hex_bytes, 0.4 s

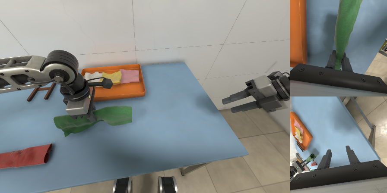R 314 328 246, -54 82 19, 77 57 -28, 46. L -191 357 219, 0 100 0, 15 0 -99, 17. Base. Head 0 49. Camera 442, 0 75 66, 100 0 0

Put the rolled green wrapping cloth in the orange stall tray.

80080080080080080095485167D70B8388047FFDD4800800800800800
